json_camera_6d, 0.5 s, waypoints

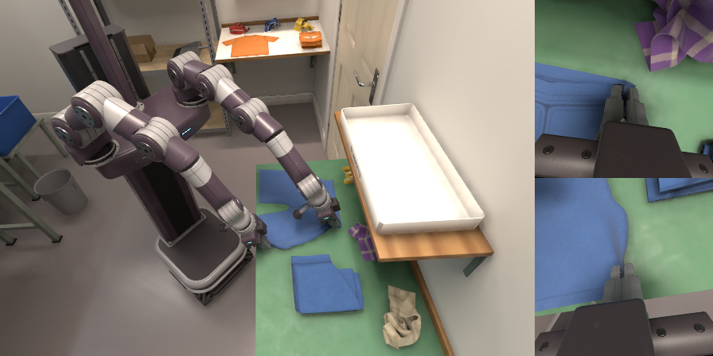R -6 225 988, 45 61 65, 1 73 -69, 3. L 237 155 1027, 50 59 64, 2 73 -69, 8. Base. Camera 1653, -7 -68 -73
{"right": {"position": [-0.006, 0.225, 0.988], "rotation": [0.891, -0.320, -0.322, 0.013, 0.728, -0.686], "gripper": 0.003}, "left": {"position": [0.237, 0.155, 1.027], "rotation": [0.869, -0.353, -0.348, 0.019, 0.725, -0.688], "gripper": 0.008}, "base": [0.000, 0.000, 0.000]}

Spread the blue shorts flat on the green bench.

{"right": {"position": [-0.008, 0.197, 0.973], "rotation": [0.894, -0.319, -0.315, 0.013, 0.721, -0.693], "gripper": 0.000}, "left": {"position": [0.237, 0.139, 1.021], "rotation": [0.869, -0.367, -0.331, 0.016, 0.691, -0.723], "gripper": 0.007}, "base": [0.000, 0.000, 0.000]}
